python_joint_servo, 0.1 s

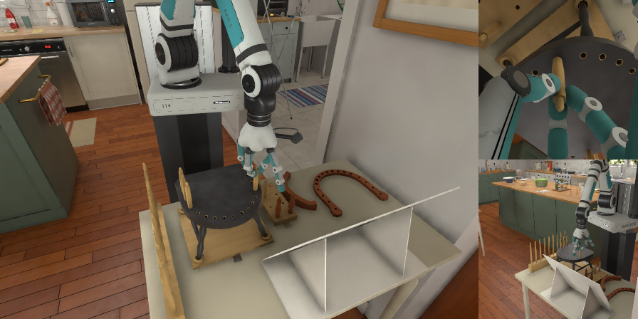R joints -29 20 125 -2 34 108, 434 199 218, 2 -1 -100, 22 -97 2, 5, tips 0 -10 145, 90 -29 145, 7 9 146, -6 8 146, -96 -32 142. Torso joints 712. Base. Camera 996 66 662, -81 12 -58, 15 99 0
arm.servo_j([-0.500, 0.342, 2.188, -0.040, 0.596, 1.879])
arm.gripper.move(0.005)
arm.move_thumb(0.000, -0.010, 0.145)
arm.move_index(0.090, -0.029, 0.145)
arm.move_middle(0.007, 0.009, 0.146)
arm.move_ring(-0.006, 0.008, 0.146)
arm.move_little(-0.096, -0.032, 0.142)
torso.move(0.712)
base.move(0.000, 0.000, 0.000)

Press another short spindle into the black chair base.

arm.servo_j([-0.502, 0.349, 2.190, -0.040, 0.590, 1.880])
arm.gripper.move(0.012)
arm.move_thumb(0.000, 0.015, 0.125)
arm.move_middle(-0.008, -0.011, 0.128)
arm.move_ring(0.008, -0.011, 0.129)
arm.move_little(-0.100, -0.033, 0.140)
torso.move(0.711)
